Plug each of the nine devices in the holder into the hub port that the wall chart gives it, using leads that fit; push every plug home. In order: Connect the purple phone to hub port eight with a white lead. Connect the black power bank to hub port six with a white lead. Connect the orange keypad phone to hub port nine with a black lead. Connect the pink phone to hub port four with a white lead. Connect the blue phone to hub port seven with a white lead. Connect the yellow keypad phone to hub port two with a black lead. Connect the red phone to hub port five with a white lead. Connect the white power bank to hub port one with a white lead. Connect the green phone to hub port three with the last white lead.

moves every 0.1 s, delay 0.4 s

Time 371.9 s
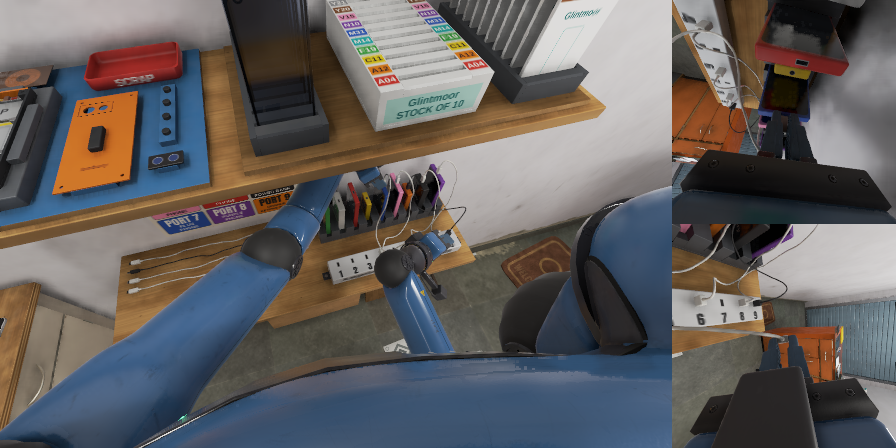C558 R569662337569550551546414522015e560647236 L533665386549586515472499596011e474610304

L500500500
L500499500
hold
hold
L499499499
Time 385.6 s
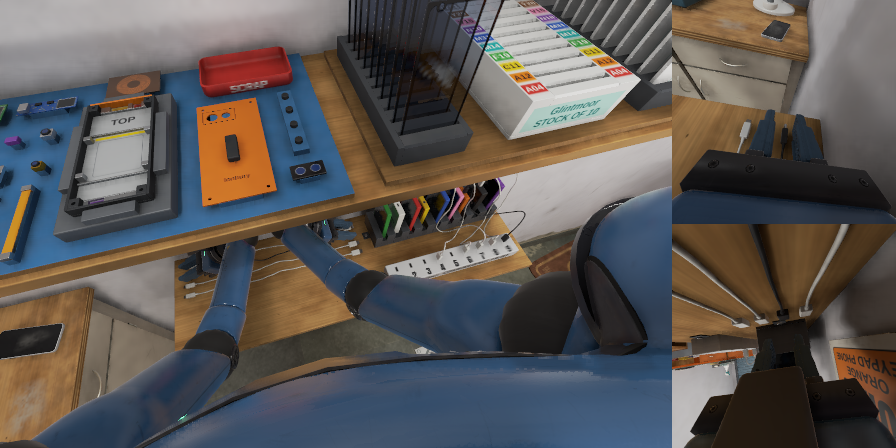C558 R512699365580555523472500596029e516638296 L391699331417550476472500596027e443644270

R499501500500500500494 L499502501500500500492
R499504501 L499505502
R499507502 L499507502
R499509502499500500500 L499509502500500499500
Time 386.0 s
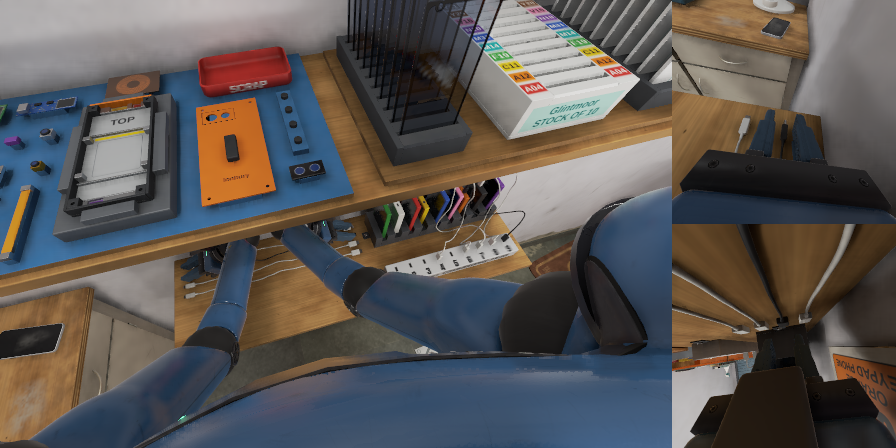C558 R512700366580556523472499596029e515638297 L391700332417550476472500596027e443644270

R499509501 L500510502
R500509500 L500509501
R500507500 L500507500
R500504500500500500500 L500505500
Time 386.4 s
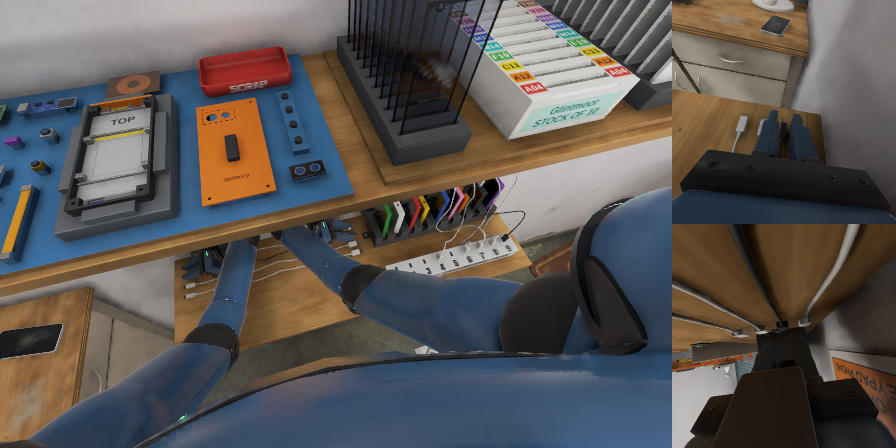C558 R512702366580556523472500596023e513636299 L391702332417550476472500596019e442642273

R500503500 L500502500
hold
hold
R499501500500500500477 L500501500500500500481
